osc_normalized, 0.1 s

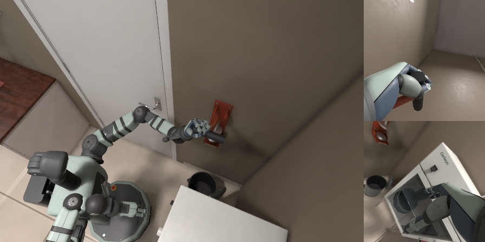R 336 -93 1250, 0 0 -100, 100 0 0, 81, tips 13 -10 103, 18 89 104, 3 90 105, -11 90 102. L 598 143 1536, 41 -73 55, -24 -67 -71, 0, tips 12 -35 102, 17 -42 103, 2 -42 105, -11 -57 102. Camera 549 -208 2261, -3 48 -88, 100 6 0

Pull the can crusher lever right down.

[0.000, 0.000, 0.000, 0.000, 0.000, 0.000, -1.00, 0.000, 0.000, 0.000, 0.000, 0.000, 0.000, 0.000, 0.000, 0.000, 0.000, 0.000, 0.000, -0.028, -0.092, -0.110, 0.092, -0.033, 0.002, 1.00, 0.000, 0.000, 0.000, 0.000, 0.000, 0.000, 0.003, 0.006, -0.005, 0.006, 0.004, -0.004]
